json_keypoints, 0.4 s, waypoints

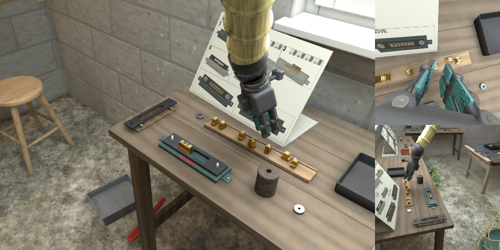R 836 -479 873, 31 -19 -93, -54 -84 -1, 22. Base. Camera 150 -764 1416, 62 50 -61, 63 -77 0
{"arm": {"points": [798.4, -455.8, 984.7, 847.4, -460.8, 873.3, 824.9, -496.3, 872.9]}, "base": [0.0, 0.0, 0.000]}

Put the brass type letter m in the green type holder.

{"arm": {"points": [828.7, -520.9, 979.5, 874.1, -509.3, 867.1, 865.7, -550.6, 867.4]}}
